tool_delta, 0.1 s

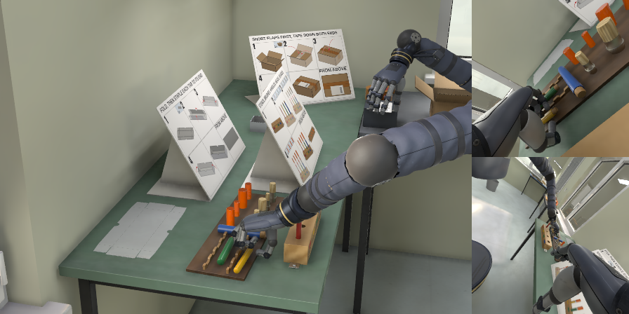R 443 595 1801, -12 98 -16, -58 -21 -79, 96, tips 15 -12 123, 21 106 124, 4 106 125, -13 107 122, -28 104 102. L 33 809 1345, -25 96 -9, 92 21 -33, 13, tips 18 -27 106, 18 -67 108, 6 -44 74, -10 -40 66, -22 -39 60. Base. Camera 1618, 0 38 92, 100 0 0

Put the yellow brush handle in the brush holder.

R500500500 L500500501500500500499t500500500i500500499m500500500r500500499l500500500 B500500500
